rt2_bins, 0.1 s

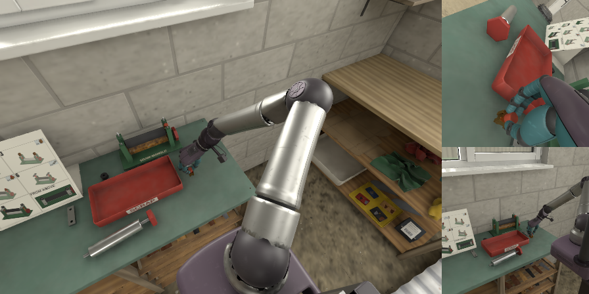R 499 -2 55, 14 6 -99, 2 100 6, 10, tips 15 33 124, 23 58 125, 7 60 125, -10 43 56, -22 42 51. Base. Camera 9 116 803, 55 -30 -78, -47 -88 0

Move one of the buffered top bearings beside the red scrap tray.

0 128 128 125 128 128 128 255 128 128 128 128 128 128 128 128 128 128 128 128 128 128 128 128 128 128
